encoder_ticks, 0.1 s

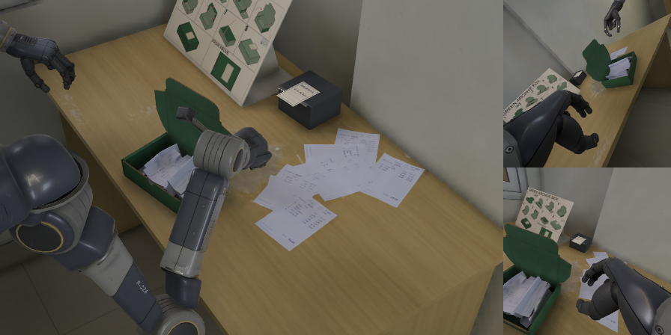R joints 50 34 -45 116 42 -86 25, 492 -173 169, 12 42 -90, 99 0 14, 34, tips 15 22 124, 23 71 126, 6 72 125, -10 40 66, -22 39 60. L joints 84 43 -50 98 86 -93 -53, 425 343 140, 20 -21 -96, -63 72 -29, 39, tips 15 -19 124, 24 -73 125, 6 -74 125, -10 -40 66, -22 -39 60. Torso joints 494. Base. Camera -221 -884 1060, 54 51 -67, 68 -73 0
2617,2432,1539,3368,2529,1069,2335,34,15,22,124,23,71,126,6,72,125,-10,40,66,-22,39,60,3000,2534,1475,3159,3030,989,1449,39,15,-19,124,24,-73,125,6,-74,125,-10,-40,66,-22,-39,60,494,0,0,2048

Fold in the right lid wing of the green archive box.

2522,2525,1558,3223,2526,1141,2357,34,15,23,125,23,72,126,6,72,126,-10,40,66,-21,39,60,2927,2563,1437,3207,3024,989,1493,32,15,-23,124,24,-69,125,6,-70,125,-10,-40,66,-22,-39,60,494,0,0,2048
